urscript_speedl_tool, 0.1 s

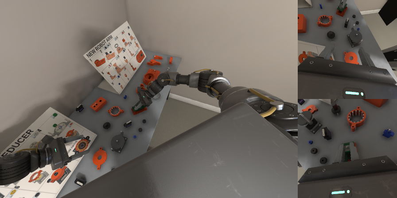R -92 660 392, -68 66 -33, -43 0 90, 17. L -314 553 120, 60 64 48, 62 0 -79, 74. Base. Camera 713, 0 82 57, 100 0 0

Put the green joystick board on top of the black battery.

speedl(in_tool([0.000, 0.000, 0.000, 0.00, 0.00, 0.00]), a=5) # right
rq_move(254) # right
speedl(in_tool([0.000, 0.000, 0.000, 0.00, 0.00, 0.00]), a=5) # left
rq_move(83) # left
set_base([0.000, 0.000, 0.00])
